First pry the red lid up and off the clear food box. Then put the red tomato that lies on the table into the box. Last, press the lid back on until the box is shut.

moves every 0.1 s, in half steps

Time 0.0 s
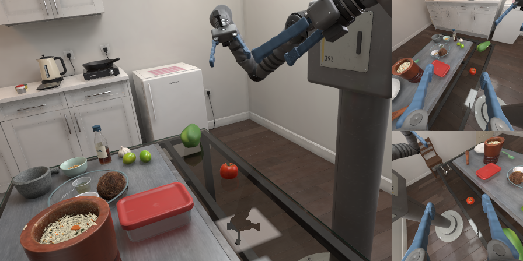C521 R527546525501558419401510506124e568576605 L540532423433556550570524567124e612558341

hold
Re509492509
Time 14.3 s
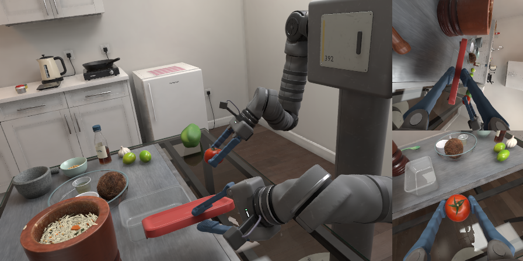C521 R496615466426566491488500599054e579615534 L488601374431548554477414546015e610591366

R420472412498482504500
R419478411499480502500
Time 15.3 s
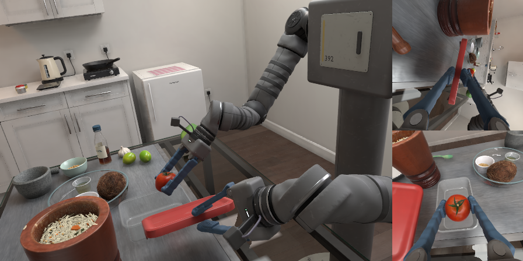C521 R459613427428563472463499593054e543596516 L488601374431548554476414546015e610591366

R473504469
hold
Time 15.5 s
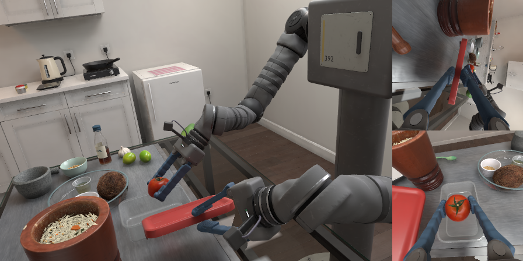C521 R456613423428563470461499592054e541594514 L488601374431548554477414546015e610591366

R498502499498498499500
hold
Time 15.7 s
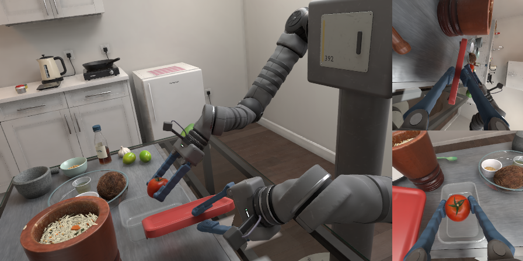C521 R456613423428563469460500592054e540594515 L488601374431548554477414546015e610591366

hold
hold
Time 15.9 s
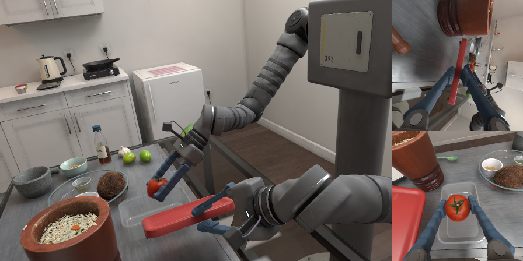C521 R456614423429563469460500592054e540594515 L488601374431548554477414546015e610591366

R493526496
R485552495
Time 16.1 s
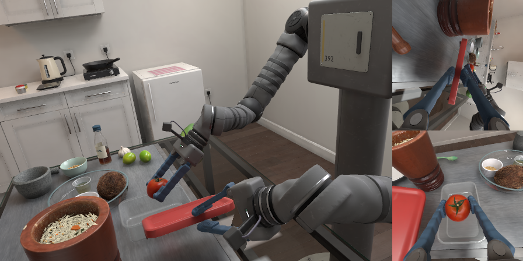C521 R455614423429563469460500592054e540594515 L488601374431548554477414546015e610591366

R479570492
R477570493
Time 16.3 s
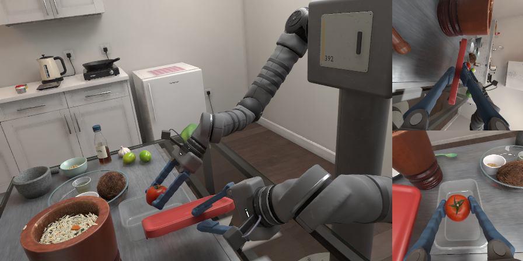C521 R454621422429563469460500592054e540593515 L488601374431548554477414546015e610591366

R483560494
R488548497
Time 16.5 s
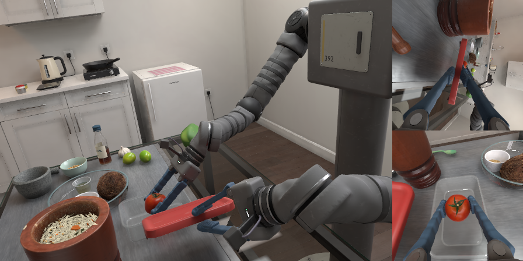C521 R452627422429563469460500592054e540593514 L488601374431548554476414546015e610591366

R496538498
R500532500500500500516
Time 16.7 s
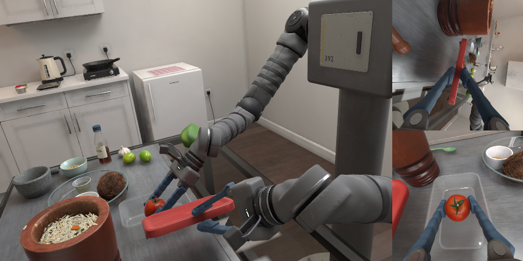C521 R451630421429563469460500592054e540593514 L488601374431548554477414546015e610591366

hold
R500508500
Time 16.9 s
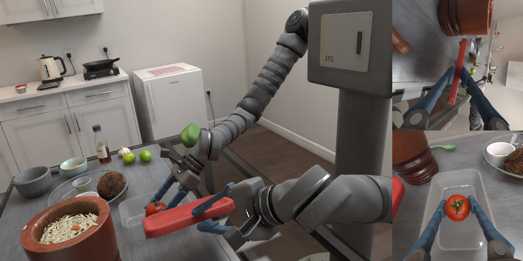C521 R451633421429563469460500592057e540593514 L488601374431548554477414546015e610591366

R500502500
hold
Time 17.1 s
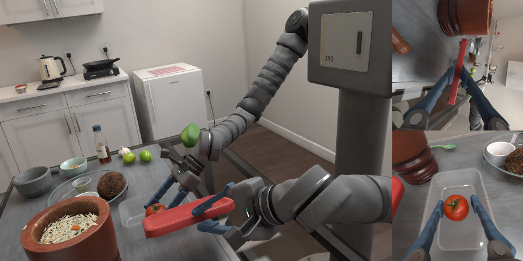C521 R451633421429563469460500592070e540593514 L488601374431548554477414546015e610591366

hold
hold
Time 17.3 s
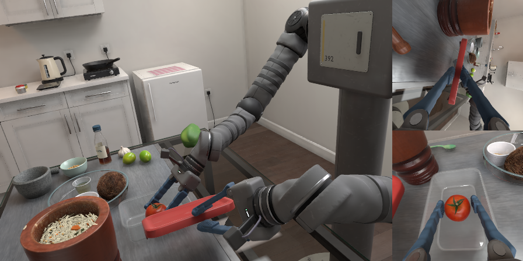C521 R451633421429563469460500592070e540593514 L488601374431548554477414546015e610591366

hold
hold
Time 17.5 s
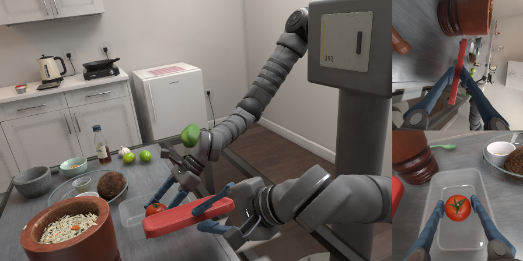C521 R451633421429563469460500592070e540593514 L488601374431548554477414546015e610591366

R505476503
R512450503
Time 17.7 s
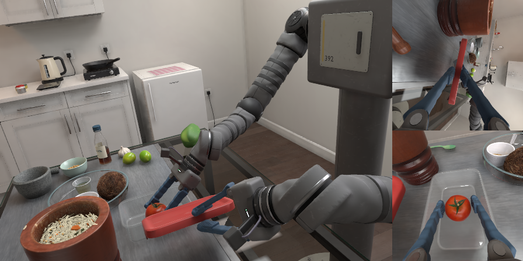C521 R452631422429563469460500592070e540593514 L488601374431548554477414546015e610591366

R515430505
R515426505500498500500e500502504 L496502505
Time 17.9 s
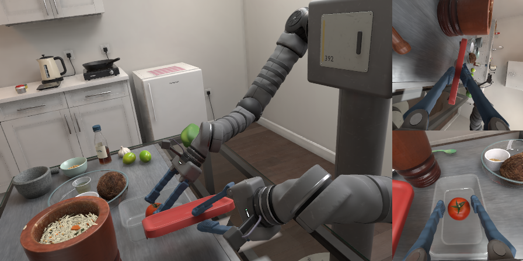C521 R453625422429563469460500592070e540593515 L488601374431548554477414546015e610591366

R509422504501492498500e493494505 L478514527509500504500
R502416505503488495500 L460526554520500510500
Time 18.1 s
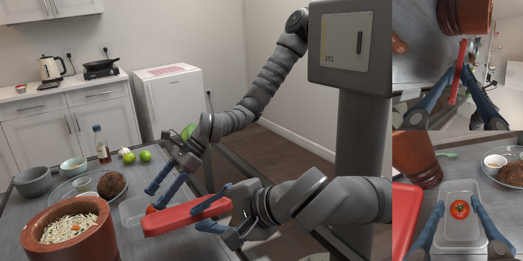C521 R454618423430563467457500591070e540593515 L486602377430545555478413544015e609591367

R491408505504482493500 L447536572527498513500
R487406505505478494475 L442538578531498515500
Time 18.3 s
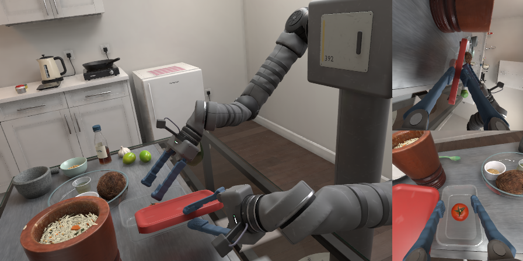C521 R453610423433565464453500588070e537591516 L481606383428538559481408536015e606594373

R490432502503482495500 L442538578530498517500
R496466500502490496500 L442538578530498517500e452518581
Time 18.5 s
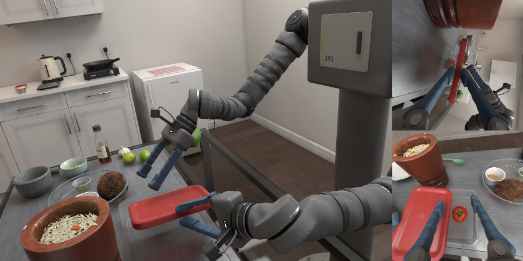C521 R452604423436566461448500585068e534588517 L476609390427528562486405527015e602596379

L442538578529498514500e448510579
L443538577529498514500
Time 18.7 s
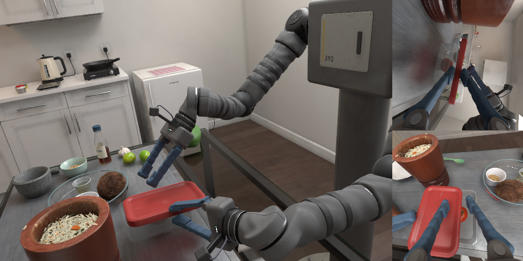C521 R452603423437567461447500585045e533587517 L471612397425519564490402518015e598597386

L453538564525500512500
L467538544522500511500
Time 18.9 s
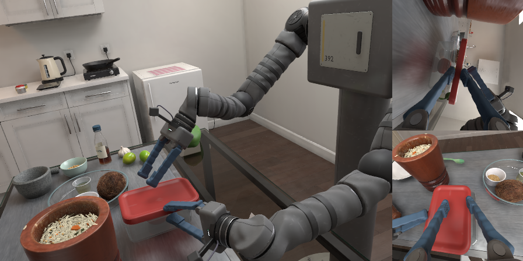C521 R452603423437567461447500585045e533587517 L467616403425511565494401510015e593597392

R500500500 L481536526518500509500
L489532514514498507500
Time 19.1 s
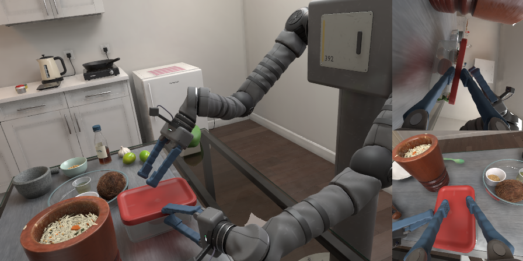C521 R452603423437567461447500585045e533587517 L465619405425505566497400505015e589595394

L488524507510498503500
L483514507505500498500
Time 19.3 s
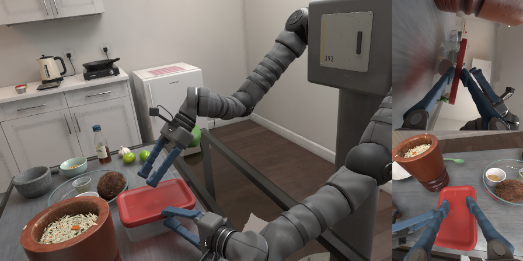C521 R452603423437567461447500585045e533587517 L464621405424502565499400501015e587593395

L481510511504500493500
L485510517501500489500
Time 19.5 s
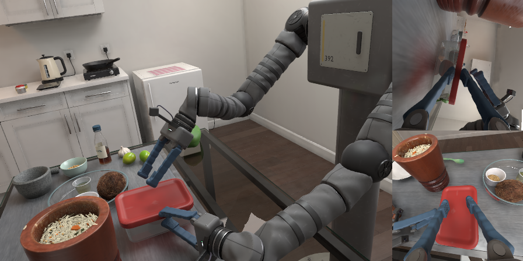C521 R452603423437567461447500585045e533587517 L463622407425503566496400501015e584591394

L492506516500500491500
L497504512496500494500
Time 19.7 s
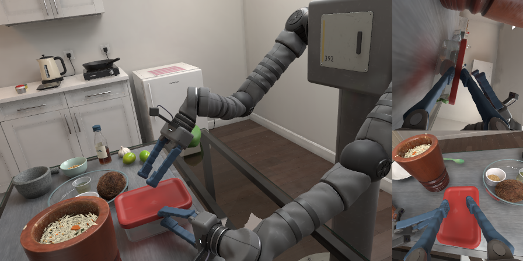C521 R452603423437567461447500585045e533587517 L462622408425506565493400501015e584591395

L498504508489500495500
L499504506485500495500
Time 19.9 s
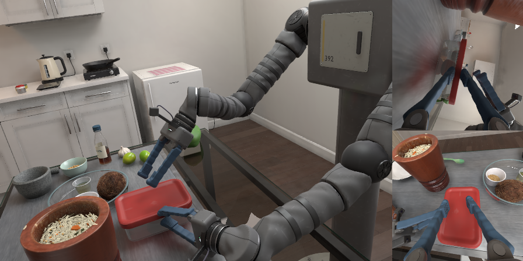C521 R452603423437567461447500585045e533587517 L462623409425509565492400505015e585592396

L499502502487500496500
L500502500
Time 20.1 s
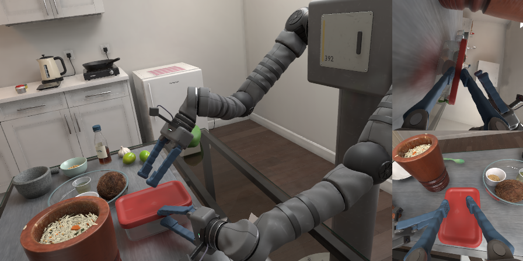C521 R452603423437567461447500585045e533587517 L462623409425513565490401509015e586593396

hold
hold
R500526500 L500500500500500500507
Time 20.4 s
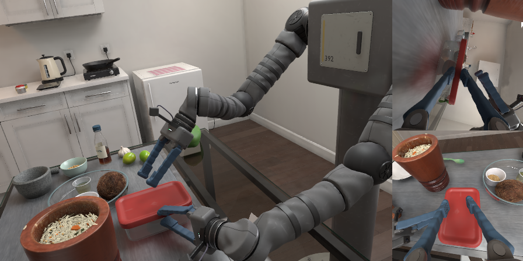C521 R452603423437567461447500585045e533587517 L462623409425513565491401509015e586593396

R500552500
R500574500
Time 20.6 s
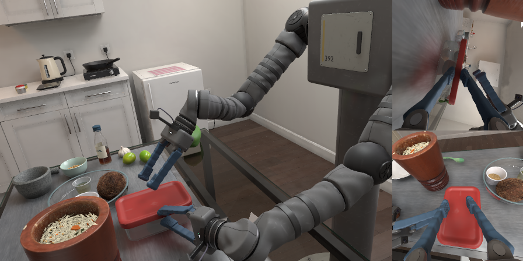C521 R452607423437567461447500585045e534588518 L462623409425513565491401509015e586593396

R500574500
R500560500 L500502500
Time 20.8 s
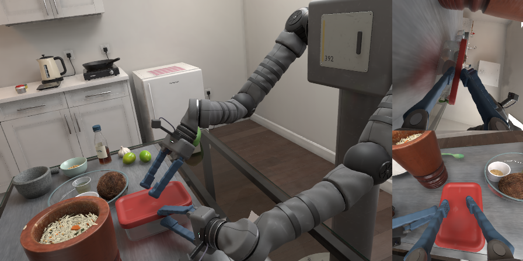C521 R452613423437567461447500585045e535589519 L462623409425513565491401509015e586593396

R500548500 L500504500
R500540500
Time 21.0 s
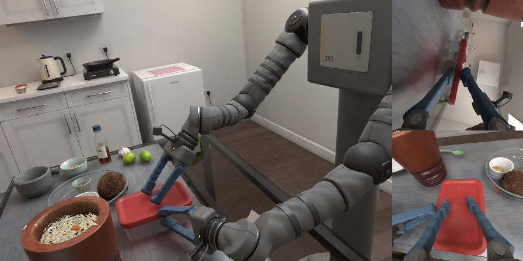C521 R452618423437567461447500585045e536590519 L462623409425513565491401509015e586593396

R500534500e512510499
R501534503
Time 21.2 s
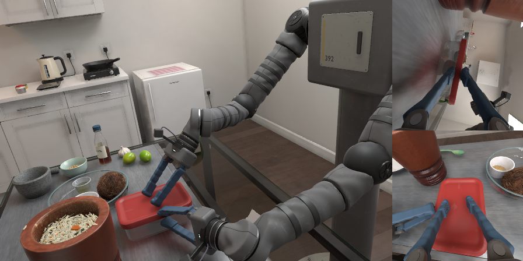C521 R452619423436566460447500585045e536591519 L462623409425513565491401509015e586593395

hold
hold
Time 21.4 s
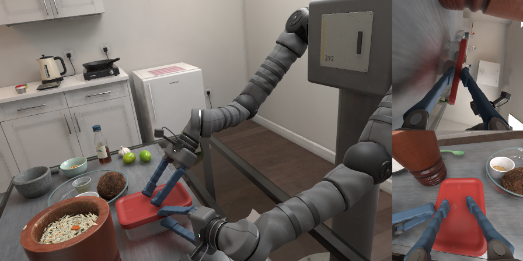C521 R452619423436565460447500585045e537591519 L462623409425513565491401509015e586593395

hold
R499504502
R501478503
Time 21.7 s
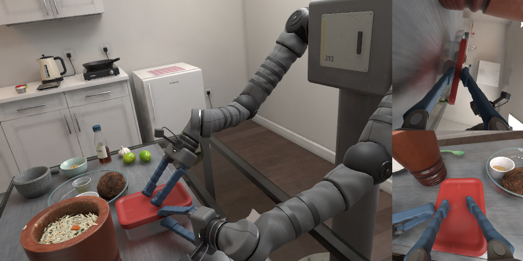C521 R452619423436566460447500585045e536591519 L462623409425513565491401509015e586593396

R509458504 L500498500
R517440506 L500496500
